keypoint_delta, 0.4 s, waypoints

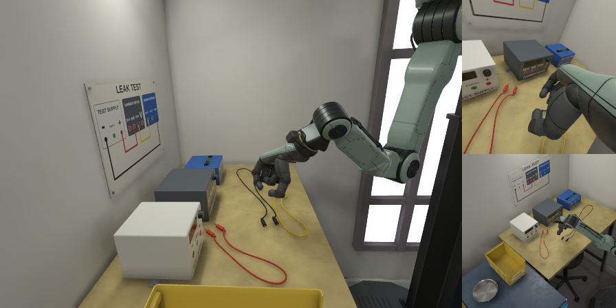R 81 326 613, -29 94 -18, -51 1 86, 16, tips 22 32 129, 23 81 130, 8 52 89, -14 48 79. Camera 457, -2 32 95, 100 5 0

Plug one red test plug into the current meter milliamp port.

R497550500502499497498499505t500500500i500500500m500500499r500500500
